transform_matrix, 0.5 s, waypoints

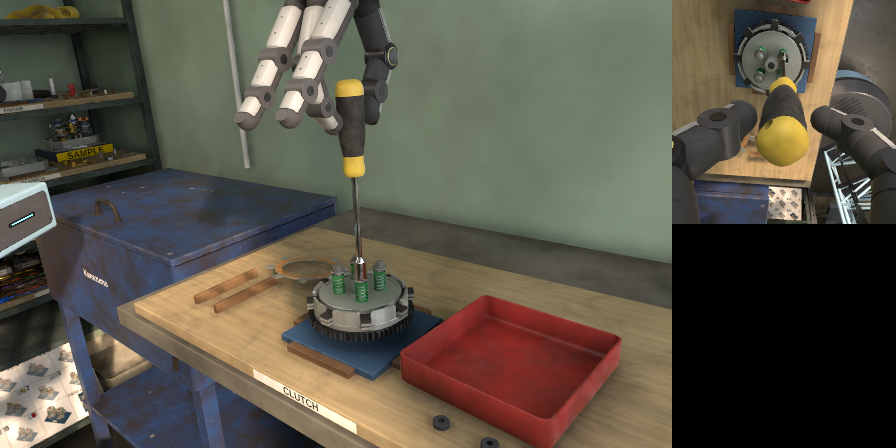R 703 -27 308, 0 0 -100, -58 -81 0, 40, tips 0 -33 175, 30 125 157, 0 31 178, -30 119 162. Camera 723 -590 371, -7 94 -32, 100 5 -7
matrix: 0.813 -0.582 0.001 0.703 -0.582 -0.813 -0.003 -0.027 0.002 0.002 -1.000 0.308; gripper: 0.040; thumb: 0.000 -0.033 0.175; index: 0.030 0.125 0.157; middle: 0.000 0.031 0.178; ring: -0.030 0.119 0.162

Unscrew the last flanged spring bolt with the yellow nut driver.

matrix: 0.125 -0.992 0.000 0.703 -0.992 -0.125 -0.001 -0.026 0.001 0.000 -1.000 0.308; gripper: 0.027; thumb: 0.000 -0.028 0.175; index: 0.030 0.124 0.157; middle: 0.000 0.026 0.178; ring: -0.030 0.124 0.157
